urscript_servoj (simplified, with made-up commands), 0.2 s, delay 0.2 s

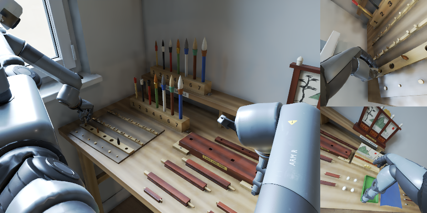R joints 40 93 -31 112 -103 63 -144, 539 -279 262, 0 0 -100, 100 0 0, 96, tips 17 -13 122, 29 106 123, 6 107 125, -18 107 121. L joints 60 122 -106 120 -148 40 -98, 301 577 52, -18 26 -95, -81 -58 -1, 4, tips 17 -37 123, 25 -60 124, 6 -56 124, -13 -40 62. Torso joints 649. Base. Camera 113 -542 711, 41 77 -49, 87 -49 -5
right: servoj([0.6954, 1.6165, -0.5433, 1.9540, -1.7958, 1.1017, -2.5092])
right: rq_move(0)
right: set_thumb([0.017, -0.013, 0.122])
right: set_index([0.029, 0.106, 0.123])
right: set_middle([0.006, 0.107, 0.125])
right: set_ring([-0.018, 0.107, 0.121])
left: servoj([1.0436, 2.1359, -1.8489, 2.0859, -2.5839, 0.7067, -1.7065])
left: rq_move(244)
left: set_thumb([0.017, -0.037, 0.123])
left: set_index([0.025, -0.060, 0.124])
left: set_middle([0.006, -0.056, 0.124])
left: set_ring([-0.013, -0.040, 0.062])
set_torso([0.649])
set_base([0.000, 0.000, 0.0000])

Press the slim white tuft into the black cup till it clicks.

right: servoj([0.6981, 1.6145, -0.5433, 1.9529, -1.7960, 1.1051, -2.5096])
left: servoj([1.1171, 2.1821, -1.7255, 2.0113, -2.2195, 0.6676, -2.0240])
left: rq_move(255)
left: set_thumb([0.019, -0.048, 0.120])
left: set_index([0.024, -0.053, 0.122])
left: set_middle([0.006, -0.052, 0.122])
left: set_ring([-0.013, -0.041, 0.058])
set_base([0.000, 0.000, 0.0002])
